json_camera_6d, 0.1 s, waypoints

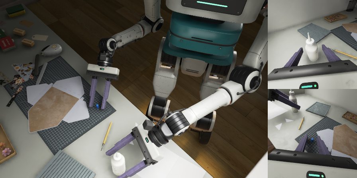R -154 68 1032, -17 99 -3, -98 -16 13, 42. L -65 262 841, -78 58 21, -38 -72 58, 88. Camera 873, 0 -62 -78
{"right": {"position": [-0.154, 0.068, 1.032], "rotation": [-0.127, -0.055, -0.990, -0.978, -0.162, 0.135], "gripper": 0.042}, "left": {"position": [-0.065, 0.262, 0.841], "rotation": [-0.488, -0.371, -0.790, -0.383, -0.722, 0.576], "gripper": 0.088}}

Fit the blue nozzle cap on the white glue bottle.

{"right": {"position": [-0.153, 0.068, 1.032], "rotation": [-0.121, -0.066, -0.990, -0.979, -0.155, 0.130], "gripper": 0.042}, "left": {"position": [-0.064, 0.262, 0.841], "rotation": [-0.489, -0.370, -0.790, -0.384, -0.722, 0.576], "gripper": 0.088}}
